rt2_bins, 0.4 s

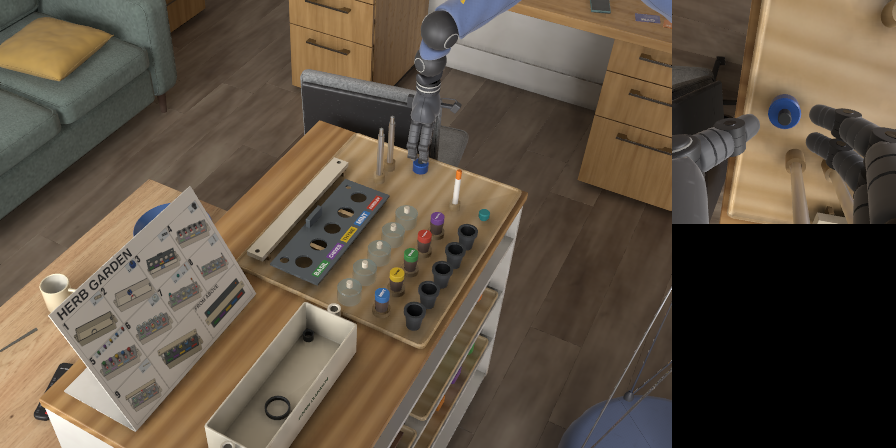R 827 -221 85, -1 0 -100, -7 100 0, 47, tips 0 -36 177, 15 34 178, -15 34 178. Base. Camera 348 1435 1407, 29 -67 -68, -91 -40 0

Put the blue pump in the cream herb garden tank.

0 129 127 101 128 128 128 189 128 132 128 128 124 128 128 124 128 128 128 128
